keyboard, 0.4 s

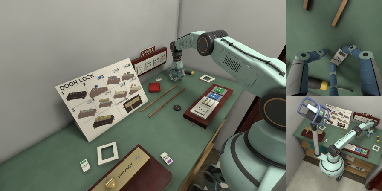R 243 531 915, 10 99 -10, -69 13 71, 47, tips 0 -28 145, 31 14 146, -30 13 146. Base. Camera 547, -4 60 80, 100 6 0

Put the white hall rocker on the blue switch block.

> r14 s1 x15 thumb 0 -1 0 index 1 1 0 middle -2 1 1
